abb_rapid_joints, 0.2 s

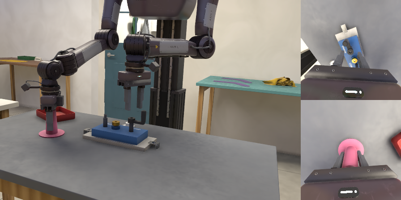R joints 14 -4 1 61 12 -74 45, 505 -211 34, 0 1 -100, -83 -56 -1, 39. L joints 5 2 -34 90 55 -95 48, 421 92 139, 0 0 -100, 94 -35 0, 42. Torso joints 945. Base. Camera 1228 546 362, -88 -43 -21, -44 89 5
T_ROB_R: MoveAbsJ [13.7,-3.6,0.6,61.0,11.5,-73.9,44.8], vmax, fine, tool0;
T_ROB_R: g_MoveTo 39.5;
T_ROB_L: MoveAbsJ [4.7,2.1,-34.3,90.2,55.1,-95.1,48.5], vmax, fine, tool0;
T_ROB_L: g_MoveTo 41.9;
Set_torso [945.0];
Set_base [0.0,0.0,0.0];

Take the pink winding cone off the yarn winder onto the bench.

T_ROB_R: MoveAbsJ [13.9,-3.5,0.3,60.5,11.7,-73.9,45.0], vmax, fine, tool0;
T_ROB_R: g_MoveTo 29.9;
T_ROB_L: MoveAbsJ [2.9,-4.1,-29.9,83.8,55.6,-87.2,49.8], vmax, fine, tool0;
